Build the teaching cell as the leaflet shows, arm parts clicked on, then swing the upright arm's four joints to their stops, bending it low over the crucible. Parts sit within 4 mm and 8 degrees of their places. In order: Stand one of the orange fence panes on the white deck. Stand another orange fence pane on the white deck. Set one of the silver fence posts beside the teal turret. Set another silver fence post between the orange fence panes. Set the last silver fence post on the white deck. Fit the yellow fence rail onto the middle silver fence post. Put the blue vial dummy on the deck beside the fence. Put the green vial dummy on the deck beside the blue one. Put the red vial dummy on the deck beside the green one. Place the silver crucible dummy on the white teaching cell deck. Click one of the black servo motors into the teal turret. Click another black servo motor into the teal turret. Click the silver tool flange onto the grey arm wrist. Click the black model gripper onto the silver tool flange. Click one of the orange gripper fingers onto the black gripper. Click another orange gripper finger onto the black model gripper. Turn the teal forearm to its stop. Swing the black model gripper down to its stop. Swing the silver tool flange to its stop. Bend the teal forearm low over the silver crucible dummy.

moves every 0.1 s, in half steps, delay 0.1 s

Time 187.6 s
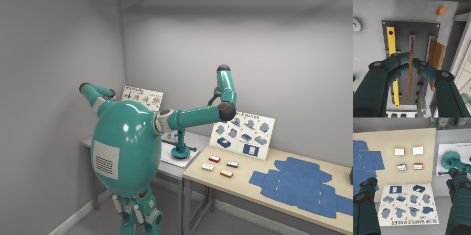C523 R570632586499600500413500550126t500425646i512574647m488574647e564606519 L371712740498600502550500587000t500507645i512491646m488491646e345626675

L569438467
L581440461
L585444459497500500500
L586450458
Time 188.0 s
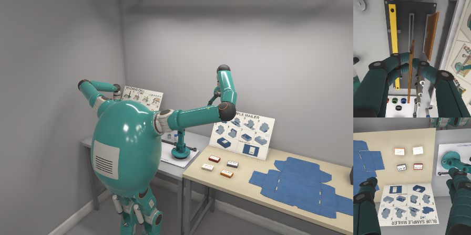C523 R570632586499600500413500550126t500425646i512574647m488574647e564606519 L387699732499600501550500587000t500507645i512491646m488491646e345621674

L589456457
L590462456497500498500
L594470454e535488520
L594478454
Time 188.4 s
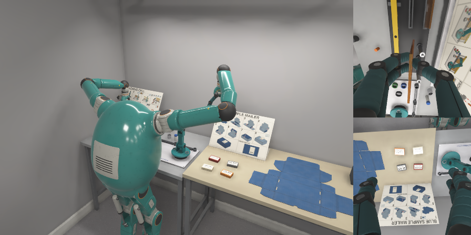C523 R570632586499600500413500550126t500425646i512574647m488574647e564606519 L407691723500600499550501587000t500507645i512491646m488491646e350619677

L597482454497500500500
L597490454
L598492455497502498500
L597498454
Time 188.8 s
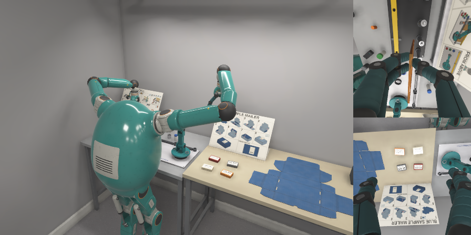C523 R570632586499600500413500550126t500425646i512574647m488574647e564606519 L426689714500600498550501587000t500507645i512491646m488491646e358619682

L597502454498500499500
L597508454498500499500e576504523
L597514454497500498500e578506520
L595520452e581512517
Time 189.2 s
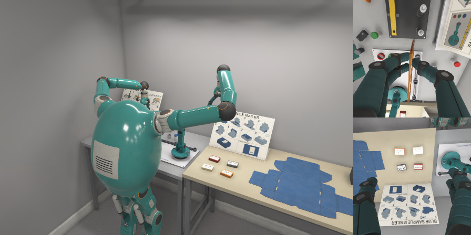C523 R570632586499600500413500550126t500425646i512574647m488574647e564606519 L447690704501600497550502586000t500507645i512491646m488491646e373620687

L594524454498500499500
L596524455498500499500
L596526455
L594528454498500499500
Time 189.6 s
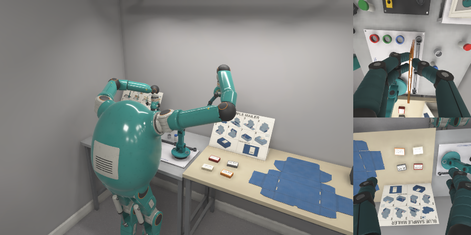C523 R570632586500600500413500550126t500425646i512574647m488574647e564606519 L468695695501600496550503586000t500507645i512491646m488490646e392624690

L594528454497500498500
L594528454
L593526455
L593528455498500499500t500479488m500518491
